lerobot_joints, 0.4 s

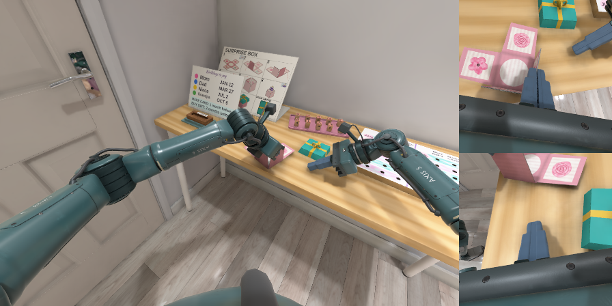R joints 50 38 -41 68 -84 72 -64, 592 -208 23, 22 71 -67, 96 -29 0, 0. L joints 67 12 -69 80 -127 58 16, 593 -79 72, 48 -50 -72, -74 -67 -2, 0. Torso joints 275. Base. Camera 114 10 453, 76 9 -64, 12 -99 0
{"right_j1.pos": 50.2, "right_j2.pos": 38.4, "right_j3.pos": -40.6, "right_j4.pos": 67.7, "right_j5.pos": -83.8, "right_j6.pos": 72.3, "right_j7.pos": -64.1, "right_grip.pos": 0, "left_j1.pos": 67.0, "left_j2.pos": 12.5, "left_j3.pos": -69.3, "left_j4.pos": 80.2, "left_j5.pos": -127.3, "left_j6.pos": 57.8, "left_j7.pos": 15.5, "left_grip.pos": 0, "t1.pos": 274.9, "forward.pos": 0.0, "left.pos": 0.0, "turn_left.pos": 0.0}

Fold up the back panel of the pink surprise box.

{"right_j1.pos": 50.2, "right_j2.pos": 38.4, "right_j3.pos": -40.7, "right_j4.pos": 67.7, "right_j5.pos": -83.8, "right_j6.pos": 72.3, "right_j7.pos": -64.1, "right_grip.pos": 0, "left_j1.pos": 66.7, "left_j2.pos": 15.8, "left_j3.pos": -66.6, "left_j4.pos": 75.4, "left_j5.pos": -106.2, "left_j6.pos": 54.2, "left_j7.pos": -15.5, "left_grip.pos": 0, "t1.pos": 274.9, "forward.pos": 0.0, "left.pos": 0.1, "turn_left.pos": 0.0}
